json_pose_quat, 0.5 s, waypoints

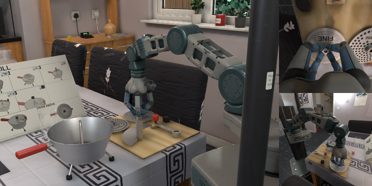R 717 157 35, 0 0 -100, 39 92 0, 17, tips 0 -17 157, 18 0 157, 0 19 157, -19 0 157. Camera -532 543 550, 91 -28 -31, -31 -95 -3
{"arm": {"position": [0.717, 0.157, 0.035], "rotation": [0.001, -0.198, -0.980, 0.002], "gripper": 0.017, "thumb": [0.000, -0.017, 0.157], "index": [0.018, 0.000, 0.157], "middle": [0.000, 0.019, 0.157], "ring": [-0.019, 0.000, 0.157]}}

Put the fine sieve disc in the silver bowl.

{"arm": {"position": [0.717, 0.158, 0.084], "gripper": 0.002, "thumb": [0.000, -0.004, 0.149], "index": [-0.004, 0.000, 0.144], "middle": [0.000, -0.004, 0.144], "ring": [0.004, 0.000, 0.144]}}
